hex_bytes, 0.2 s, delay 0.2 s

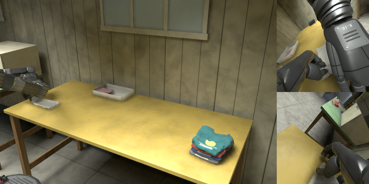R -906 864 1920, 14 99 8, -82 7 57, 47, tips 15 16 125, 21 78 125, 4 78 125, -12 78 122, -28 80 109. L -822 856 1972, 2 98 -19, -87 11 48, 0, tips 16 -38 124, 22 -52 126, 2 -49 125, -13 -47 122, -28 -49 109. Base. Camera 905, -1 39 92, 100 2 0

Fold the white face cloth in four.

79F80080D7FE7ED8208358008008008008008008008008008008008008008008008057FB7E27F68077FEFFF800800800800800800800800800800800800800800800800800800
